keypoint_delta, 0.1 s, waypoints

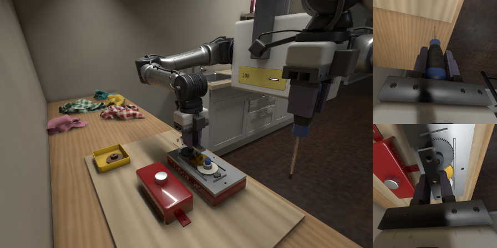R 8 290 532, 0 100 0, 83 0 56, 22. L 206 110 317, 0 100 0, 82 0 57, 29. Base. Camera 427, -1 40 92, 100 3 0

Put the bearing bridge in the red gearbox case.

R518507488518500512483500488 L500500500476499484523499517 B500500500
